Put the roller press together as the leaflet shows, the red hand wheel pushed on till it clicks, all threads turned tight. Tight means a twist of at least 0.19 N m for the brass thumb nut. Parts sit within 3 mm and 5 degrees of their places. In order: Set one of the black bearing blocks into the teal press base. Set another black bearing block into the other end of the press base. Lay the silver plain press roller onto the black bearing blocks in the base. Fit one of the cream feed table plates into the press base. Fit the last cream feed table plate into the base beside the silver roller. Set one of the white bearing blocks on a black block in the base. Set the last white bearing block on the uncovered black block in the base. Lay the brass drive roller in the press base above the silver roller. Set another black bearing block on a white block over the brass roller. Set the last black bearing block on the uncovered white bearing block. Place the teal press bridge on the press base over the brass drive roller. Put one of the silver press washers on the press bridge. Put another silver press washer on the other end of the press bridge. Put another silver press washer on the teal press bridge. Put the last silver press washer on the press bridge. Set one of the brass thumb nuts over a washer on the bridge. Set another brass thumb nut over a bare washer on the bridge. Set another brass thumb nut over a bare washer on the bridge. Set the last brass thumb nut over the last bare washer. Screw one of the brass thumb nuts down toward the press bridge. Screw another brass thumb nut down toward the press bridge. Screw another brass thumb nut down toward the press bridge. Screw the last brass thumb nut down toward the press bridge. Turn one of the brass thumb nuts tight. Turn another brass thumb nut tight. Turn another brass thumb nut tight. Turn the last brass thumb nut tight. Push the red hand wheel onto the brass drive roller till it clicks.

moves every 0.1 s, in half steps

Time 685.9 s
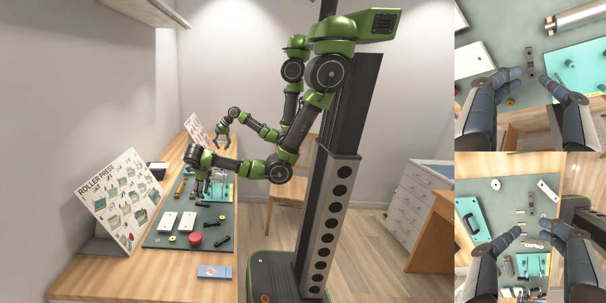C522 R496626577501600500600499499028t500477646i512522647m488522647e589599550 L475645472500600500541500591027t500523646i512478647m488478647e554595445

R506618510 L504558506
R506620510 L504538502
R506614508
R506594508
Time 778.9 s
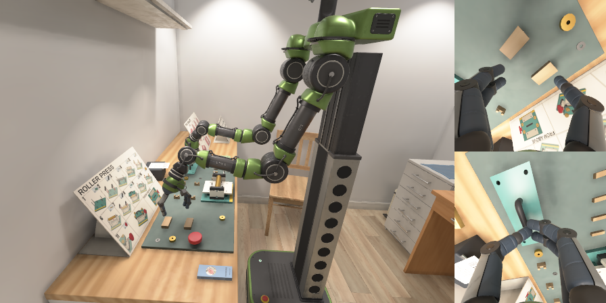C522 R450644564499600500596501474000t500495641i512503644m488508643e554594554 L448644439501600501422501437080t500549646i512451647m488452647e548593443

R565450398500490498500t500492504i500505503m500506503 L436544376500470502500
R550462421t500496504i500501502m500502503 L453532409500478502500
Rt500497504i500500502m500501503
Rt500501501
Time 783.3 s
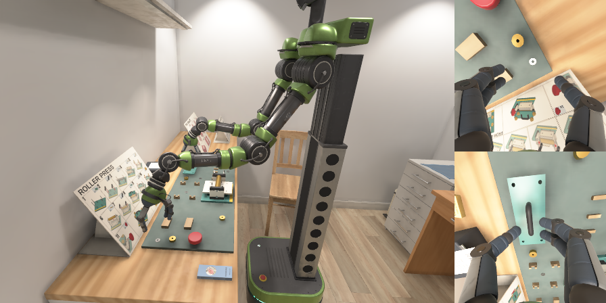C522 R447641569500600501600500494030t500476645i512523646m488523646e551591580 L437641416500600500436500423081t500549646i512451647m488451647e531581457

hold
hold
hold
hold
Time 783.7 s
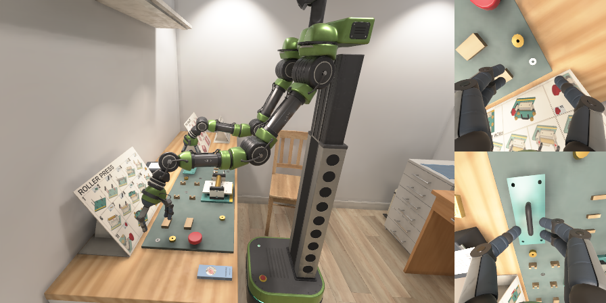C522 R448641570500600500600500494030t500476645i512523646m488523646e551591580 L437641417500600500436500424081t500549646i512451647m488451647e531581457

hold
hold
hold
hold
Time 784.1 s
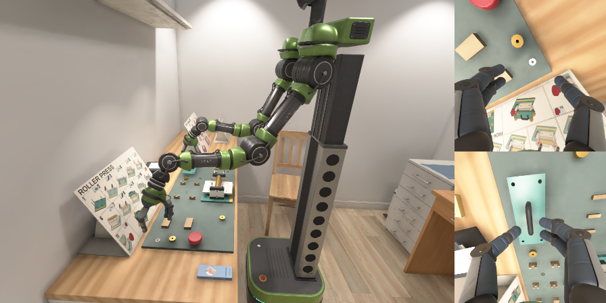C522 R447641569500600501600500494030t500476645i512523646m488523646e551591580 L437641417500600500436500424081t500549646i512451647m488451647e531581457

hold
hold
hold
hold
hold
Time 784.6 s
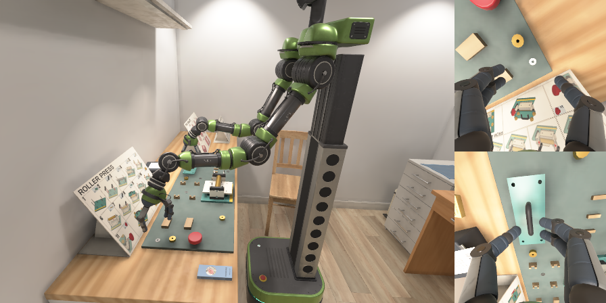C522 R448641570500600501600500494030t500476645i512523646m488523646e551591580 L437641417500600500436500424081t500549646i512451647m488451647e531581457

hold
hold
R502510502 L502512502
R500522500 L502526502
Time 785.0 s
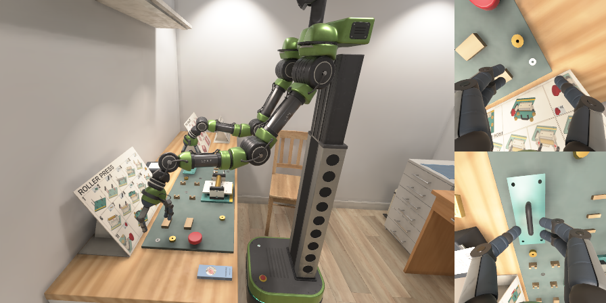C522 R447641570500600501600500494030t500476645i512523646m488523646e551591580 L437641417500600500436500424081t500549646i512451647m488451647e531581457

R500532500 L502546502
R500532500 L500556502
R500530500 L502556502
R502526502 L502546502
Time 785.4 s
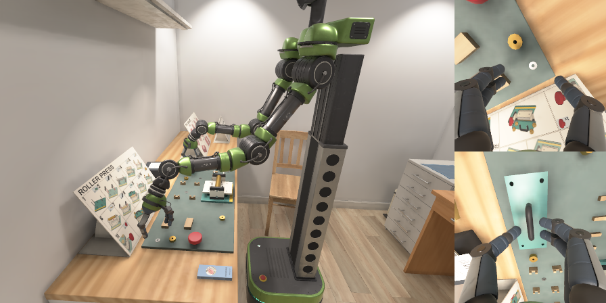C522 R447647569500600501600500494030t500476645i512523646m488523646e551591580 L437649417500600500436500423081t500549646i512451647m488451647e530580457

R502518502 L502530502
R504510502t500504500i500496500m500496500
Rt500505500i500495500m500495500
R502502500t500505500
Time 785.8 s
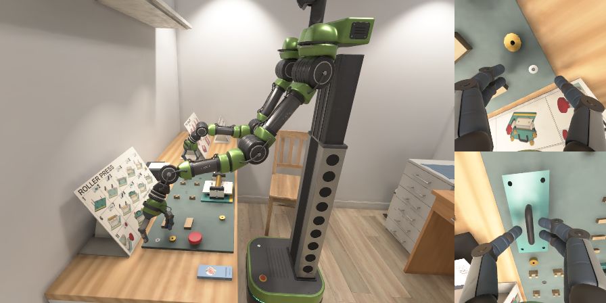C522 R447649569500600501600500494025t500479645i512520647m488521647e551591580 L437653417500600500436500424081t500549646i512451647m488451647e529580457

Rt500505500i500495500m500495500
Rt500505500i500495500m500495500
Rt500505500i500495500m500495500
Rt500505500i500495500m500495500
